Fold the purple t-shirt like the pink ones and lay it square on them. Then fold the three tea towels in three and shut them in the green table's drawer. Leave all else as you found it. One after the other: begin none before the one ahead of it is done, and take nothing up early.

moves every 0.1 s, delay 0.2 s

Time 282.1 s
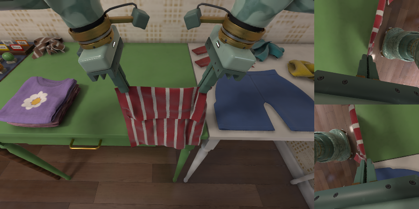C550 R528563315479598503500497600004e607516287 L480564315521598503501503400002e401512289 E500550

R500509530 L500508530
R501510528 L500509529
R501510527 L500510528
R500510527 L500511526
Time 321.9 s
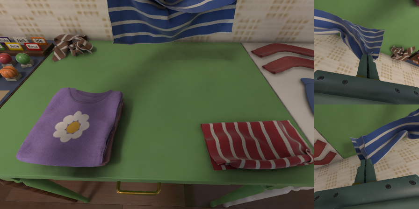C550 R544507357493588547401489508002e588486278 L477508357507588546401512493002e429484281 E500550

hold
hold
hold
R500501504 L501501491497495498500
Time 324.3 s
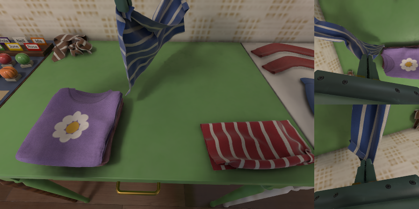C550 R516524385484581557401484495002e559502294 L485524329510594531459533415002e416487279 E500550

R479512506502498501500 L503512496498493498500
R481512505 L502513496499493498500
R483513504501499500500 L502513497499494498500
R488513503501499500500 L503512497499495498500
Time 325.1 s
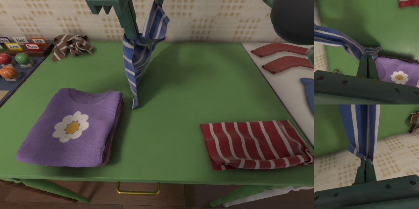C550 R501536389481579558402483491002e545510296 L488536326510595529481531407002e415492283 E500550

R512515499 L513515497498499499500
R515516498 L516518497
R518518498499500500500 L518519496
R522521499498501500500 L521522495499500500500
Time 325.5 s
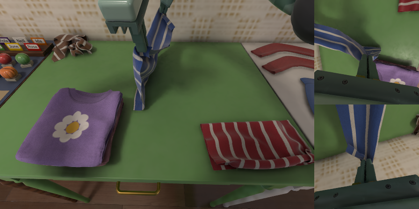C550 R505543390481579558402483491002e554512297 L493543325511596527484529406002e418495286 E500550

R523523498498501500500 L524524495499500499500
R525524498498501499500 L526525495499500499500
R525523497497502499500 L527525495499500499500
R524522497497502499500 L525524495499500499500
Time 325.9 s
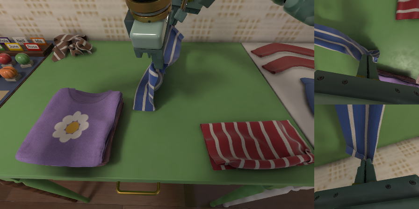C550 R515553389482580557402483493002e565515299 L503553323511596526484528405002e425500291 E500550

R524522498498501498500 L524523496499500499500
R523521498498501498500 L523522496499500499500
R521519497498500498500 L521520496499500499500
R520518497499500498500 L520520495499500499500
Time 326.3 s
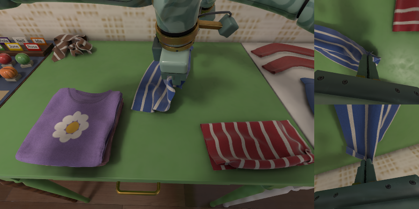C550 R525562389485582555401485495002e574518299 L512563322512596524484526405002e435505295 E500550

R519517497499501498500 L520520495499500499500
R519517498498501498500 L520519496
R519517498 L520519497499500499500
R519516497499500499500 L519519496
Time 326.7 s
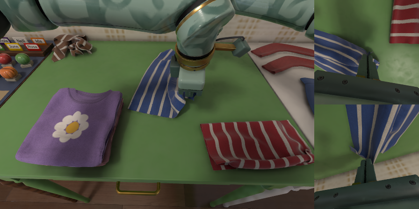C550 R535572388488584552401488497002e580522298 L523574320513597522484524404002e444511297 E500550

R519515497498500498500 L518518496
R517515497498501498500 L518518496499500499500
R516513497499501498500 L516516497
R509507498 L510509498
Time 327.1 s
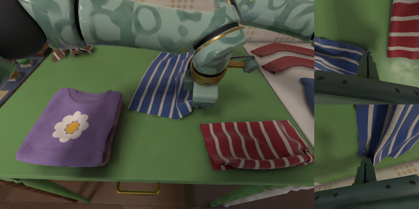C550 R543579387490586550400490497002e585525297 L531582319513597521484523404002e452517298 E500550

R503501499
hold
hold
L500500499
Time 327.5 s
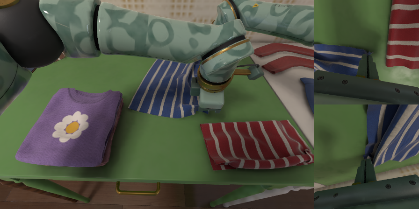C550 R546582387492586550400492498002e587526297 L535586318514597521484523404002e457520298 E500550

hold
L500500499
R500499499
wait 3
R504502499 L504503497496500501500
R508506499500500499500 L508506494493500503500
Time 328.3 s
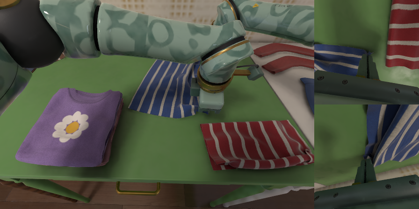C550 R546582387492586550400492498002e587526297 L535586318514597521484523404002e457520298 E500550

R508507500 L508505494493500503500
R505504500500500499506 L505502496495500502510
L502500498496500500506
R501499499500500499510 L500500499498500500514
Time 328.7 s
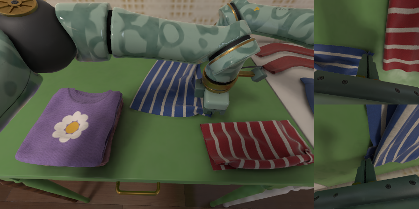C550 R549584387493586550400493498002e588527296 L537588317511599513483515403002e461522297 E500550

L499499499499500500500
R500497499500500500508 L500497499499500500512
R500494498 L500495499
R500491497500500500504 L499492499499500500505
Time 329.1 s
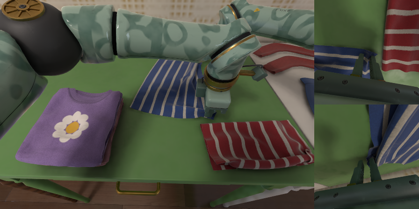C550 R550585387494587550400494498016e588527296 L538588316510599509483511402016e462523297 E500550

R501489496 L498490499
R501488495 L498489499499500500500
R502488494500502501500 L498489499
R502488492499503502500 L497488499499500500500
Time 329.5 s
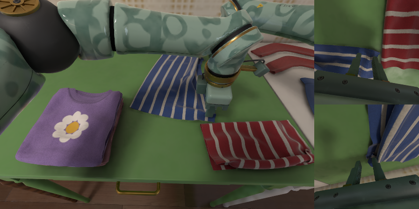C550 R550582386493587550400494498028e589525296 L538585316510599508483509402028e462521297 E500550

R502488490498504502500 L494488499
R502488488497506503500 L492488500
R502488487497508504500 L491488500
R502488485496510505500 L490488500499501501500
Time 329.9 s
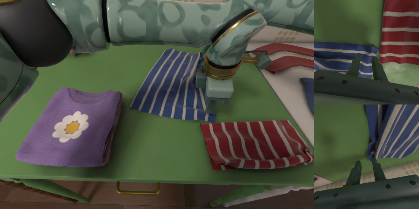C550 R551577382494587549400491502028e592522294 L536580316510599506483508402028e460518297 E500550

R503488483495512506500 L488488501
R503488482494513506500 L487488501499500501500
R503489482494514506500 L486489500
R502490481494515506500 L486489501
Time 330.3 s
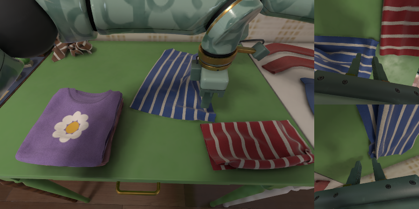C550 R552572376494589544403485518028e596518291 L531575317510599505483507402028e456515297 E500550

R502491480494515506500 L485490501500500501500
R502491480494515506500 L485491501
R502492479494515506500 L485492501499500501500
R502494479494515505500 L485493501499500501500
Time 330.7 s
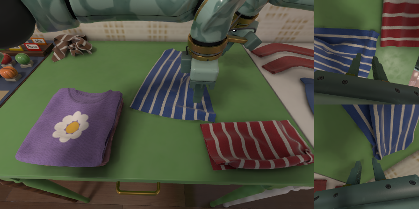C550 R553568368495593537411478541028e599515289 L525571317509599505483506402028e451512297 E500550

R501496480494515504500 L484495501
R500497480494514504500 L485497501500500501500
R499498480494513504500 L485498501499500501500
R499499480495513503500 L486499501499500501500
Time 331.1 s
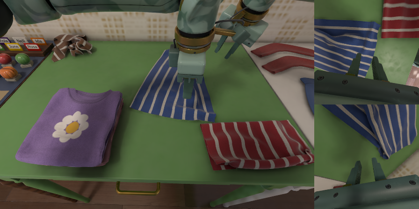C550 R554565359495595530425476562028e602513286 L518568318508600504483505402028e444510297 E500550

R497500480495513503500 L485500501
R495500479495513503500 L484500501500500502500
R494500478494514503500 L484499501
R493501478494514502500 L484499501499501501500
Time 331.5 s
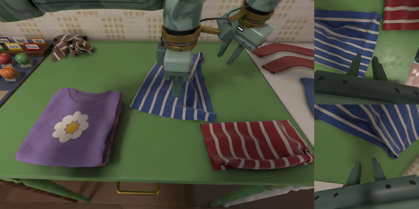C550 R554565352495597525438478575028e605512284 L513568318507600503483504402028e439509297 E500550

R492501478495513502500 L483500502499501501500
R491501478495513502500 L483500502
R490502477495514502500 L483499502500500502500
R488502477495514502500 L482500502499501502500
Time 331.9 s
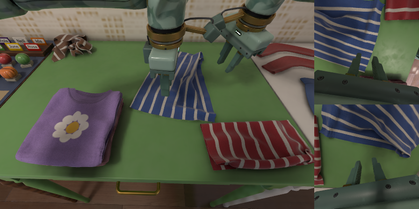C550 R550565342496598517458483589028e606511283 L505568319505600502482503402028e434509296 E500550

R488503476494514501500 L482500502
R487504476494514501500 L482501502500501501500
R486505476495514501500 L481501502500501502500
R486505475495514501500 L481500502
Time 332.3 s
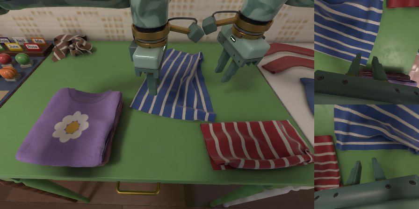C550 R545567331496599510479490597028e606511283 L497568320503600501481502402028e428508295 E500550

R485506475495515500500 L481500502499500502500
R486507476495514500500 L482501502
R491504485496508500500 L489501501500501501500
R497501495
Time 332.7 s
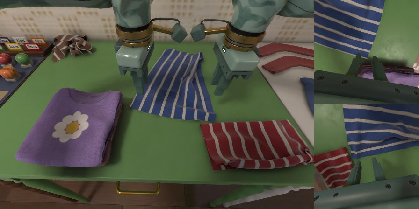C550 R539569321497600503501497600028e605513284 L489569321501600500480501402028e422508294 E500550

L500499499
hold
hold
hold
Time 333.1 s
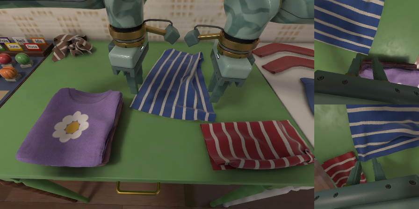C550 R537571317497600500509501600028e604513285 L486569322500600500479500402028e420508293 E500550

L500499500
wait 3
R501508497 L499510503500501500500
R502516495501499499500 L497521506500503500500
R502519495500498498500 L497524507500503500500
R501517496500498498500 L497522507500502500500
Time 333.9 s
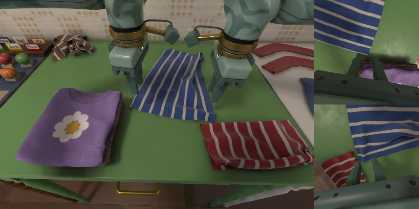C550 R537572317497600500508501600028e604514285 L486571323500600500478500402028e420509294 E500550

R501515497 L498519505500502500500
R501514497500499499500 L499517503
R501513498 L499515501
R500511499 L499513500
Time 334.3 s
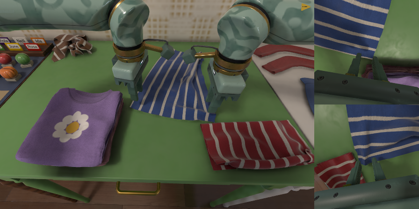C550 R538580315499600500506500600028e605517286 L484581325500600500474500403028e420514295 E500550

R500510498 L500512500
R500510498 L501510500
R500508499 L500509500
R500507500 L500507500
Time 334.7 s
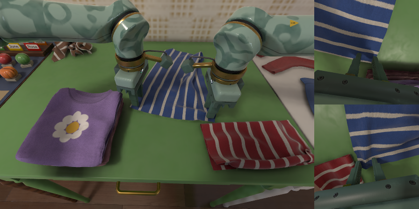C550 R538586315500600500505500600028e604520287 L484587326500600500474500403028e420518296 E500550

L500504500
hold
hold
hold
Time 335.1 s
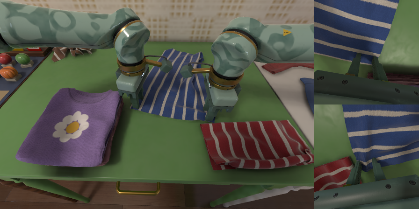C550 R538589315500600500505500600028e604522287 L484590326500600500474500403028e420520297 E500550

hold
R500500500500500500495 L500501499500500500494
hold
R500500499
hold
R500500500500500500496 L500501500501500500496
hold
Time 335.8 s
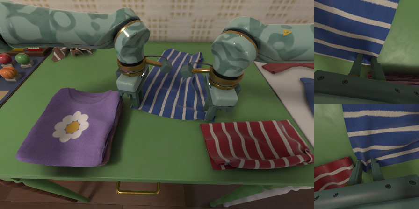C550 R538589315500600500505500600023e604522287 L484590326500600500474500403023e420520297 E500550

hold
hold
R500500500500500500495 L500501500500500500495
hold
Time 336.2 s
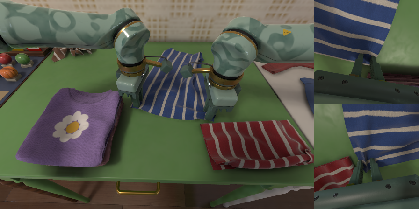C550 R538589315500600500505500600019e604522287 L484590326500600500474500403019e420520297 E500550

hold
hold
R500500499500500500496 L500502500500500500496
hold
L499501499500500500497
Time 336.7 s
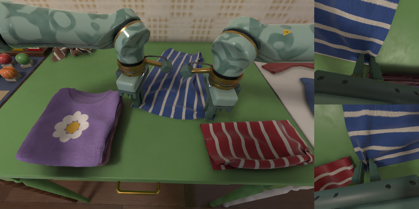C550 R538589315500600500505500600010e604522287 L484590326500600500474500403010e420520297 E500550

hold
R500500500 L500502500500500500505
hold
hold
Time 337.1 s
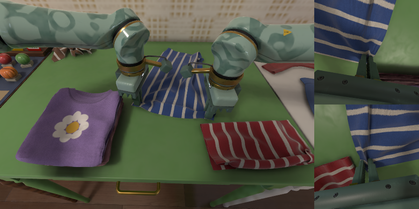C550 R538589314500600500505500600010e604522287 L484590326500600500474500403004e420520297 E500550

hold
R500500500500500500497 L500501499500501500497
hold
L499501499500500500500
R500500500501500500504 L499502500500500500505
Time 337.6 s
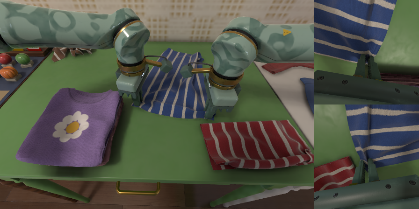C550 R538589315500600500505500600008e604522287 L484590326500600500474500403004e420520297 E500550

R500500500500500500495 L500502500500500500495
R500500499500500500500
hold
hold
